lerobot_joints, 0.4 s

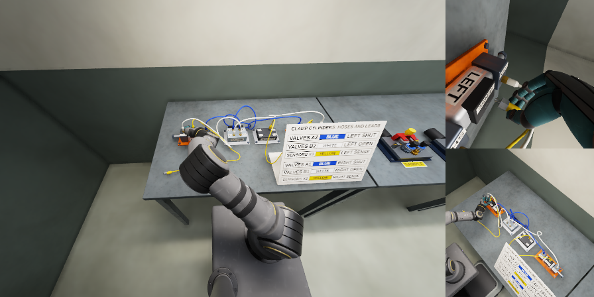R joints -65 50 -45 106 -19 -44 -22, 581 284 960, 87 -4 -48, 11 99 11, 8, tips 13 28 104, 21 47 106, 7 49 105. Torso joints 582. Base. Camera 13 156 1544, 59 -3 -81, -6 -100 0
{"j1.pos": -64.8, "j2.pos": 50.1, "j3.pos": -44.6, "j4.pos": 105.8, "j5.pos": -19.2, "j6.pos": -43.9, "j7.pos": -22.2, "grip.pos": 9, "thumb_x.pos": 12.8, "thumb_y.pos": 28.0, "thumb_z.pos": 104.2, "index_x.pos": 20.9, "index_y.pos": 47.3, "index_z.pos": 105.6, "middle_x.pos": 6.9, "middle_y.pos": 49.2, "middle_z.pos": 105.3, "t1.pos": 581.8, "forward.pos": 0.0, "left.pos": 0.0, "turn_left.pos": 0.0}

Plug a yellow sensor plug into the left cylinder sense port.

{"j1.pos": -67.9, "j2.pos": 58.4, "j3.pos": -48.4, "j4.pos": 104.1, "j5.pos": -7.4, "j6.pos": -49.3, "j7.pos": -32.7, "grip.pos": 0, "thumb_x.pos": 14.4, "thumb_y.pos": 50.2, "thumb_z.pos": 95.1, "index_x.pos": 17.4, "index_y.pos": 34.2, "index_z.pos": 99.9, "middle_x.pos": 5.0, "middle_y.pos": 37.9, "middle_z.pos": 99.4, "t1.pos": 582.2, "forward.pos": -0.1, "left.pos": 0.0, "turn_left.pos": 0.0}
